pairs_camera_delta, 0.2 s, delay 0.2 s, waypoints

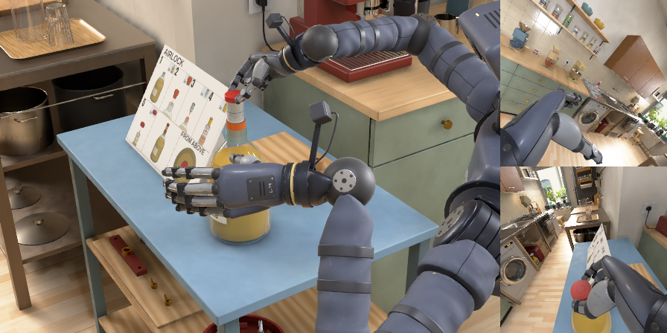R -30 -159 1662, -66 73 17, -30 -46 84, 26, tips 15 18 124, 15 72 125, 6 45 63, -11 43 57, -22 42 52. L -68 2 1142, -61 -16 78, 79 -22 57, 96, tips 15 12 123, 21 -106 124, 4 -106 125, -13 -107 122, -28 -104 102. Base. Camera 1799, -3 -87 -49

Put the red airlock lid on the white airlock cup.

R: position x=+0 y=+2 z=+1 grip=-3 thumb thumb_x=+0 thumb_y=+0 thumb_z=+0 index index_x=+0 index_y=+0 index_z=+0 middle middle_x=+0 middle_y=+0 middle_z=+0 ring ring_x=+0 ring_y=+0 ring_z=+0 little little_x=+0 little_y=-1 little_z=+1 | L: position x=+0 y=+0 z=+0 | base forward=+0 left=+0 turn_left=+0.0
